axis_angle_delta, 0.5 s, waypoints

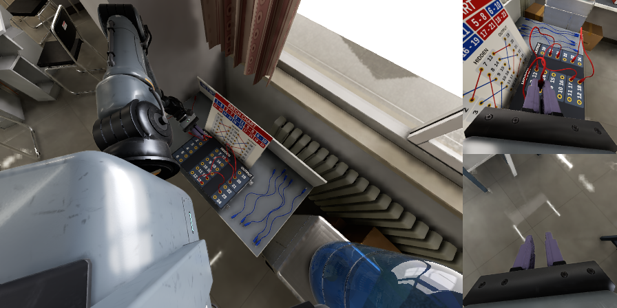R -278 33 820, -51 5 -86, -2 100 7, 24. L 133 474 1009, 49 -63 -60, -80 -61 -2, 10. Base. Head 74 69. Camera 175 54 1746, 10 35 -93, 96 -27 0

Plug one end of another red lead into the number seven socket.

right position: 0.0 0.0 0.0
left position: 4.8 -2.7 -10.4; rotation: -0.37 -0.18 0.91 7.5; gripper: 0.0
base: 0.0 0.0 0.0
